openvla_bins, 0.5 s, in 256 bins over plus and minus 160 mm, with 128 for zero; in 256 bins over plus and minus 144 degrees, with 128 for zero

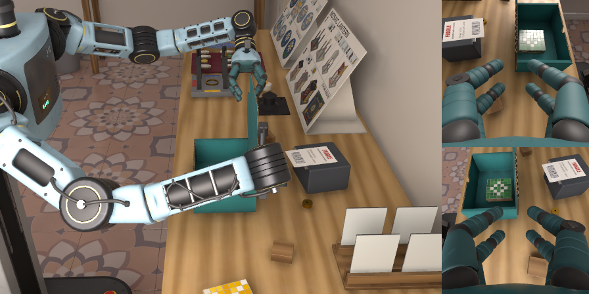R 79 56 1026, 1 11 99, 100 1 -1, 29, tips 19 -23 131, 19 23 131, -19 23 131, -19 -23 131. L 74 -148 1359, 3 95 -32, -100 2 -2, 29, tips 19 23 131, 19 -23 131, -19 -23 131, -19 23 131. Base. Camera 766, -1 -85 -53

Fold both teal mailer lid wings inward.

129 129 129 128 128 128 68 128 128 128 128 128 128 128 128 128 128 128 128 128 128 128 128 128 128 67 128 128 128 128 128 128 128 128 128 128 128 128 128 128 128
